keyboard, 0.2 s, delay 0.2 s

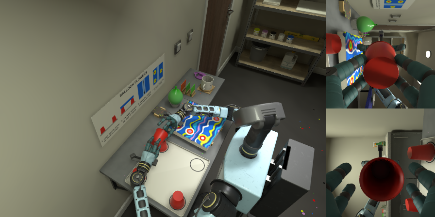R -9 890 697, -67 1 -75, 2 100 0, 84, tips 19 -51 131, 19 49 131, -19 50 131, -19 -49 131. L -43 891 622, 35 1 94, 0 -100 1, 39, tips 19 27 131, 19 -28 131, -19 -27 131, -19 28 131. Base. Camera 1095, 0 71 70, 100 1 0

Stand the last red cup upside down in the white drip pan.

R> d25 f4 w44 e6 l11 z16 L> d34 f12 s2 k11 e1 j6 x15 index 0 1 0 ring 0 -2 0
